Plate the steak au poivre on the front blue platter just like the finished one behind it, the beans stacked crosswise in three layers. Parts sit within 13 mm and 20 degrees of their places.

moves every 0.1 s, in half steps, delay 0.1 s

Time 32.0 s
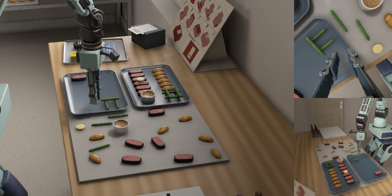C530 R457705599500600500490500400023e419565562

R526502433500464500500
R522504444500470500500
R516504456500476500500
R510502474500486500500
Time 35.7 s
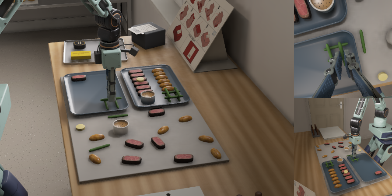C530 R470709611500600500524500403008e430574568

R502522499
R501518502
R500512500
R500506500500500500509
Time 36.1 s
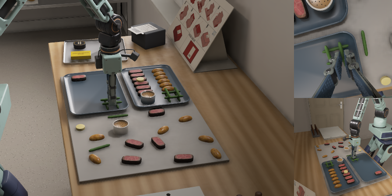C530 R470713611500600500524500403008e431576569

R500502500
hold
hold
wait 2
R502478496500498500500
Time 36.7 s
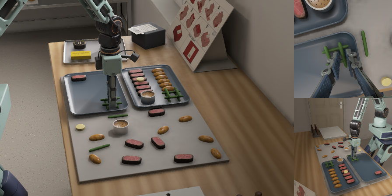C530 R470713611500600500524500403018e432576569

R510458487500496500500
R529460459500494500500
R550476432500490500540
R564488413500488500540
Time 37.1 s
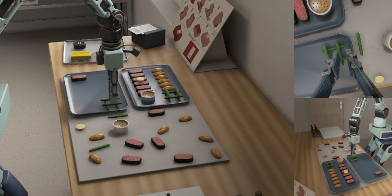C530 R476706603500600500528500404018e431572562

R566496409500488500540
R567500408500488500540
R567500408500486500536
R569500407499486498500
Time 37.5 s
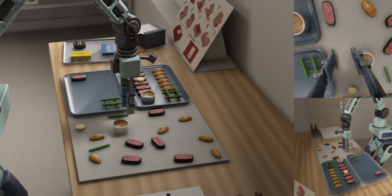C530 R488705586500600501536501407057e438573550

R567502408497488500500
R566506409497488500500
R564510413499488498500
R551522429500488500500
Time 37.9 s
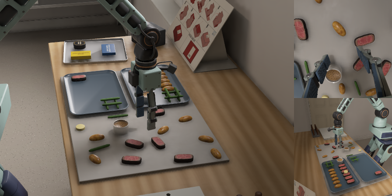C530 R504706564500600500546500411072e444577540

R537530450500492500500
R518522475499496498500
R506506495
hold
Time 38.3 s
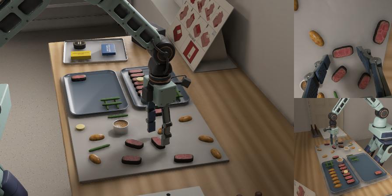C530 R509710557500600500550500413072e449581536

R500500500
R500502500
R498512501
R500522503
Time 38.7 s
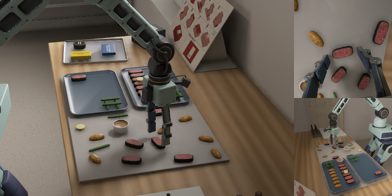C530 R509711557500600500550500413072e449581537

R500524503
R501518502500498500500
R500512500
R500508500
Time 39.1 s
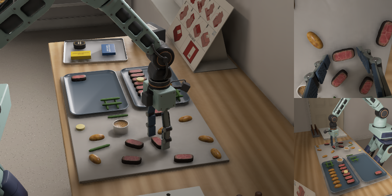C530 R509715557500600500550500414072e451584537

hold
hold
R499500498500500500482
hold
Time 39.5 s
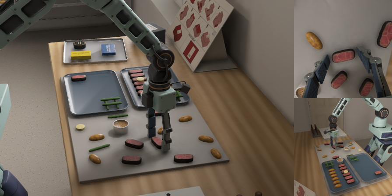C530 R509716557500600500550500414072e451584537

hold
hold
hold
hold
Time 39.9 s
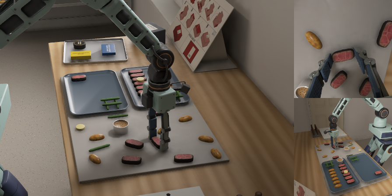C530 R509716557500600500550500414056e451584537

R501478502
R497454505500496500500
R480444529500486500500
R458452554500476500500
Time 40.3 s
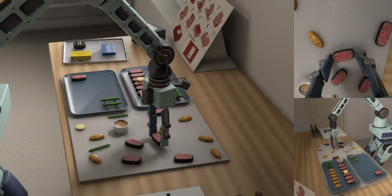C530 R508710558500600500552500415056e447579537

R443470576500470500500
R437486584500468500500
R435496588501468502500
R436500587501468502500
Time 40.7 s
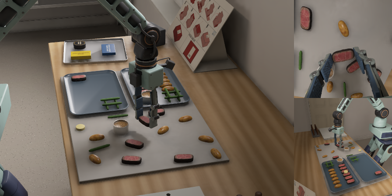C530 R494704577500600500572500431056e440574544

R436500587500468500500
R433500586500468500500
R433500586501470502500
R432500588501468502500
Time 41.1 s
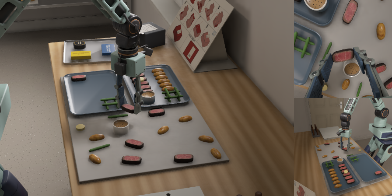C530 R482704594501600500585500448056e436572552

R435500588501468502500
R435500588500468500500
R435500588500468500500
R432502588501468502500
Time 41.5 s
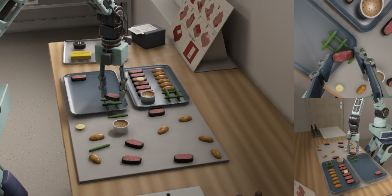C530 R468704613500600500595500469056e433573561

R433502586501468502500
R437500584500468500500
R435500585500470500500
R433500586500470500500
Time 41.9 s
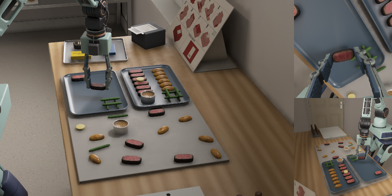C530 R453704631500600500600500493056e430577572

R432502588503468500500
R435506585503468500500
R447518568500472500500
R462524548500478500500
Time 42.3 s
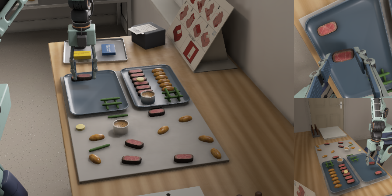C530 R438706651500600500598500519056e427583583

R482516525
hold
R502500499503500500500
hold
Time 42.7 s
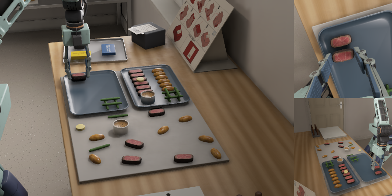C530 R436708655500600500597500523056e427586585

hold
R502514499
R503526498
R502528499
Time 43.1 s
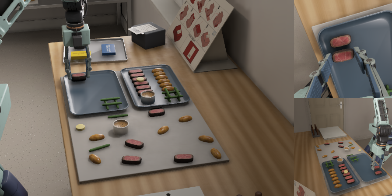C530 R436711654500600501597500524056e428587586

R500520500499500498500
R500512500
R501508502500500500510
hold
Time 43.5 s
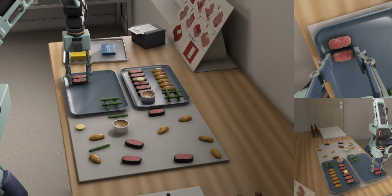C530 R436714654500600500597500524056e428589587

hold
hold
hold
hold
R502478499
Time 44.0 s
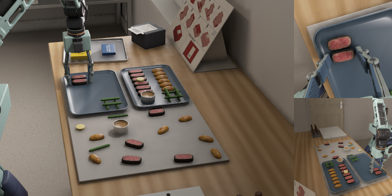C530 R436714655500600500597500524066e428589587

R506456495
R531448478500498500500
R559458455498498501506
R579474442
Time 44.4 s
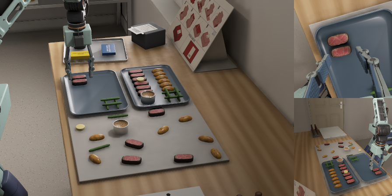C530 R441706651500600500597500525066e429583580

R588490437500498500500
R590498436
R588500437500498500500
R591500435
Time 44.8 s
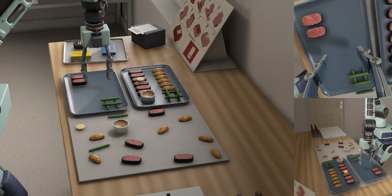C530 R460703638500600500597500526072e437582570

R590502436500498500500
R590500436e538512454
R590500436499498498500
R590500436
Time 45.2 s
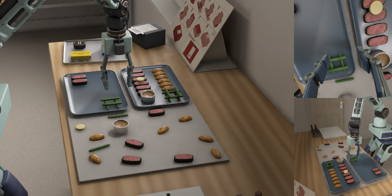C530 R479703624500600501596500527072e445584560

R590502436499498498500
R591500435
R588502437500498500500
R574504446
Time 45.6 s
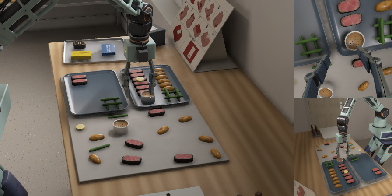C530 R501703608500600500596500529072e452588552

R554506459
R532502477
hold
hold
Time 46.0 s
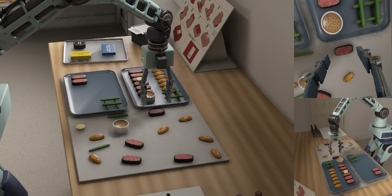C530 R509704602499600500596500529072e454591549

hold
hold
hold
R500528500
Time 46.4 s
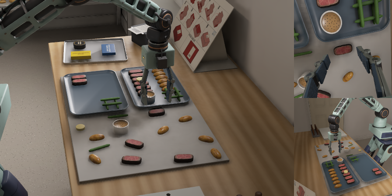C530 R509704602500600500596500529072e454591549

R500554500500502500500
R500556500
R500536500
R498520501
